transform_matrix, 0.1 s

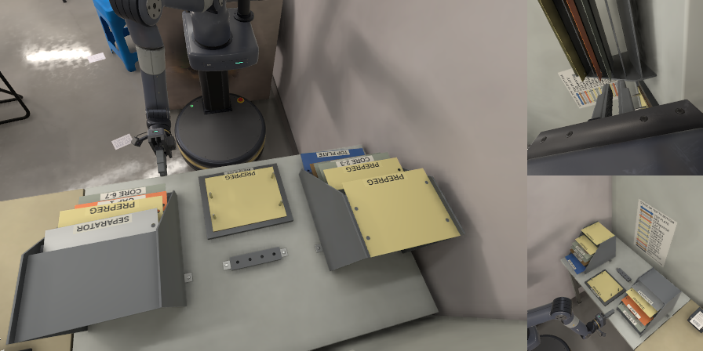R 628 -233 80, 100 0 -2, -2 -1 -100, 12. Base. Camera 1041 -71 798, -42 17 -89, 22 97 8
matrix: 0.003 -0.018 1.000 0.628 -1.000 -0.006 0.003 -0.233 0.006 -1.000 -0.018 0.080; gripper: 0.012
base: 0.000 0.000 0.000

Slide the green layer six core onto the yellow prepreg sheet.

matrix: -0.002 -0.007 1.000 0.634 -1.000 -0.003 -0.002 -0.282 0.003 -1.000 -0.007 0.087
